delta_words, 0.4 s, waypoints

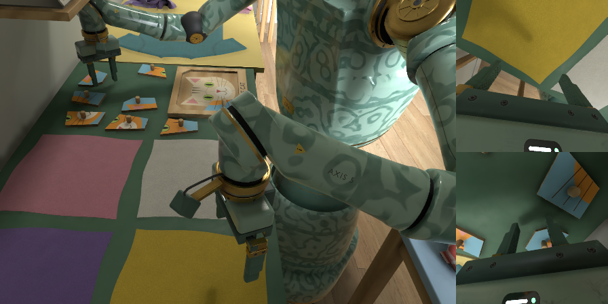R -346 520 928, 0 100 0, -80 0 -60, 49. L 35 443 312, 1 100 0, -35 1 94, 110. Base. Camera 1307, 3 65 76, 100 -5 0

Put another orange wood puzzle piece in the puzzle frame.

R left 36 down 6 away 24 tipaway 0 close 5 L down 1 tipaway 0 B500500500
